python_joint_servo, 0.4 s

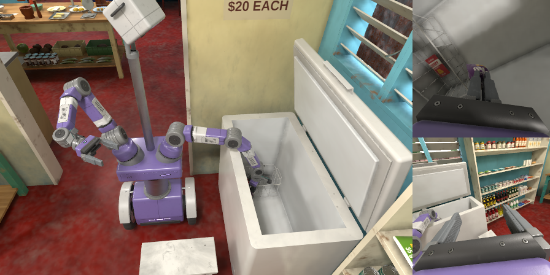R joints -9 -15 -14 123 70 60 69, 374 -97 1115, 45 89 -8, 90 -44 4, 94. L joints 77 63 -7 68 5 29 149, 120 664 438, 0 0 -100, 78 -63 0, 10. Torso joints 23. Camera 1155 232 1893, -74 7 -67, 9 100 1
right.servo_j([-0.156, -0.262, -0.242, 2.143, 1.223, 1.050, 1.212])
right.gripper.move(0.094)
left.servo_j([1.340, 1.106, -0.121, 1.193, 0.081, 0.504, 2.597])
left.gripper.move(0.010)
torso.move(0.023)

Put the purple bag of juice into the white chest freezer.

right.servo_j([-0.156, -0.261, -0.243, 2.144, 1.224, 1.050, 1.210])
left.gripper.move(0.050)
